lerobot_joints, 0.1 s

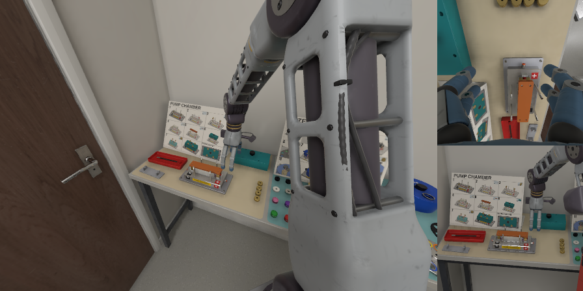R joints 7 22 111 0 47 -148, 779 -59 130, 1 1 -100, -77 63 0, 110, tips 18 -63 147, 18 63 147, -18 63 147, -18 -63 147. Torso joints 410. Base. Head -18 33. Camera 296 162 541, 80 -26 -54, -31 -95 0
{"j1.pos": 7.0, "j2.pos": 22.1, "j3.pos": 110.7, "j4.pos": 0.5, "j5.pos": 46.9, "j6.pos": -147.9, "grip.pos": 87, "thumb_x.pos": 18.5, "thumb_y.pos": -63.4, "thumb_z.pos": 146.6, "index_x.pos": 18.4, "index_y.pos": 62.6, "index_z.pos": 146.8, "middle_x.pos": -18.4, "middle_y.pos": 62.7, "middle_z.pos": 146.7, "ring_x.pos": -18.4, "ring_y.pos": -62.5, "ring_z.pos": 146.7, "t1.pos": 409.6, "forward.pos": 0.0, "left.pos": 0.0, "turn_left.pos": 0.0, "pan.pos": -18.3, "tilt.pos": 32.9}

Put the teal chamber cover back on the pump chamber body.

{"j1.pos": 12.4, "j2.pos": 22.6, "j3.pos": 109.7, "j4.pos": -0.3, "j5.pos": 47.5, "j6.pos": -152.5, "grip.pos": 89, "thumb_x.pos": 18.5, "thumb_y.pos": -64.3, "thumb_z.pos": 146.5, "index_x.pos": 18.4, "index_y.pos": 63.6, "index_z.pos": 146.7, "middle_x.pos": -18.4, "middle_y.pos": 63.7, "middle_z.pos": 146.6, "ring_x.pos": -18.4, "ring_y.pos": -63.7, "ring_z.pos": 146.5, "t1.pos": 409.6, "forward.pos": 0.0, "left.pos": 0.0, "turn_left.pos": 0.0, "pan.pos": -18.1, "tilt.pos": 32.9}
